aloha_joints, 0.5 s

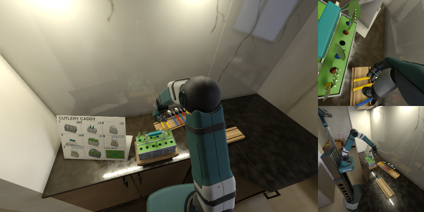R joints -12 29 109 23 -54, 565 85 156, 3 -49 -87, 51 76 -41, 28, tips 15 25 124, 23 68 125, 7 68 125. Torso joints 694. Base. Camera 22 165 820, 72 -7 -69, -10 -100 0
[-0.201, 0.508, 1.897, 0.395, -0.937, 0.29, 0.015, 0.025, 0.124, 0.023, 0.068, 0.125, 0.007, 0.068, 0.125, 0.694, 0.000, 0.000, 0.000]

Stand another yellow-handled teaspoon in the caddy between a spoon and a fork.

[-0.215, 0.755, 1.578, 0.566, -1.262, 0.29, 0.015, 0.025, 0.124, 0.023, 0.068, 0.125, 0.007, 0.068, 0.125, 0.694, 0.000, 0.000, 0.000]
